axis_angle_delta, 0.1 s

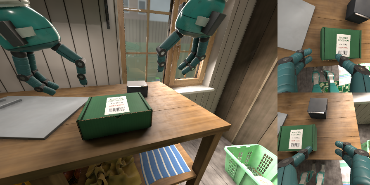R 450 -172 203, 47 8 -88, 8 -100 -5, 60, tips 0 -39 145, 12 38 146, -12 38 147. L 461 120 168, 31 -17 -94, 1 -98 18, 60, tips 0 39 145, 12 -39 146, -12 -38 147. Base. Head -11 23. Camera 196 -18 240, 90 -18 -39, -20 -98 0

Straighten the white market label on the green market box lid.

right position: 0.0 0.0 0.0; rotation: -0.90 0.01 -0.44 0.1; gripper: 6.0; thumb: 0.0 0.0 0.0; index: 0.0 0.0 0.0
left position: -2.2 3.3 1.5; rotation: 0.69 -0.72 0.08 6.1; gripper: 6.1; thumb: 0.0 0.0 0.0; index: 0.0 0.0 0.0; middle: 0.0 0.1 0.0
